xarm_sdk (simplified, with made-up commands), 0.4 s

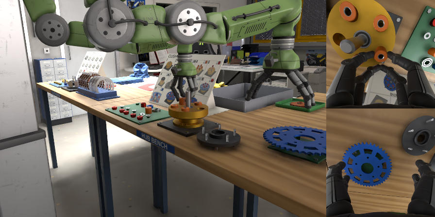R 506 -413 1002, 0 -1 -100, 0 100 -1, 126, tips 18 -85 140, 18 85 140, -18 85 140, -18 -85 140. L 562 -16 953, 0 0 -100, -12 99 0, 24, tips 18 20 146, 18 -20 146, -18 -5 146, -18 5 146. Base. Camera -272 -695 1183, 70 67 -25, 69 -72 -3
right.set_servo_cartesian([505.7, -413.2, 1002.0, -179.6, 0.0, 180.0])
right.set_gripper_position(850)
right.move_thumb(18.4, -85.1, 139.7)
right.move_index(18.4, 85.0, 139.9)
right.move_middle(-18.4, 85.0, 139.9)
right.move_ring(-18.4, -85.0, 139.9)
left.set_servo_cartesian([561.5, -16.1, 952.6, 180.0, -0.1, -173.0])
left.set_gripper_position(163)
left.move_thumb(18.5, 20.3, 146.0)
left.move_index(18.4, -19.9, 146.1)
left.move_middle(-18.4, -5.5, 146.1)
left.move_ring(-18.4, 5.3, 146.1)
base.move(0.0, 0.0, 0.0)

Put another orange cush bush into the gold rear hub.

right.set_servo_cartesian([505.8, -413.5, 1001.8, -179.6, 0.0, 180.0])
right.move_thumb(18.4, -84.8, 139.8)
right.move_index(18.4, 85.0, 140.3)
right.move_middle(-18.4, 85.0, 140.3)
right.move_ring(-18.4, -85.0, 140.3)
left.set_servo_cartesian([563.2, -16.1, 946.4, 179.9, -0.2, -173.0])
left.set_gripper_position(64)
left.move_thumb(18.6, 9.9, 142.4)
left.move_index(18.4, -4.8, 140.3)
left.move_middle(-18.4, 10.6, 138.0)
left.move_ring(-18.4, -10.8, 138.0)
